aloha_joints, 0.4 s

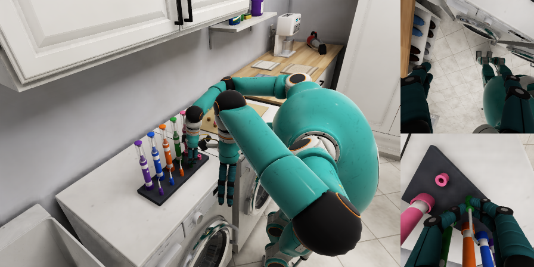R joints 91 36 -71 96 -103 83 142, 482 0 57, 14 9 -99, -45 89 1, 4, tips 0 -9 145, 12 12 146, -12 12 146. L joints 69 112 -19 136 -49 100 -34, 246 312 277, 0 1 -100, 0 -100 -1, 126, tips 0 75 145, 12 -74 147, -12 -74 147. Torso joints 465. Base. Camera 161 804 772, 26 -79 -55, -96 -26 -7
[1.206, 1.956, -0.337, 2.370, -0.862, 1.743, -0.598, 1.00, 0.000, 0.075, 0.145, 0.012, -0.074, 0.147, -0.012, -0.074, 0.147, 1.584, 0.625, -1.235, 1.672, -1.800, 1.456, 2.482, 0.03, 0.000, -0.009, 0.145, 0.012, 0.012, 0.146, -0.012, 0.012, 0.146, 0.465, 0.000, 0.000, 0.000]

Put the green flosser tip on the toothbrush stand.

[1.206, 1.956, -0.336, 2.369, -0.862, 1.744, -0.598, 1.00, 0.000, 0.075, 0.145, 0.012, -0.074, 0.147, -0.012, -0.074, 0.147, 1.581, 0.627, -1.236, 1.676, -1.804, 1.455, 2.484, 0.08, 0.000, -0.013, 0.146, 0.012, 0.016, 0.146, -0.012, 0.015, 0.146, 0.465, 0.000, 0.000, 0.000]
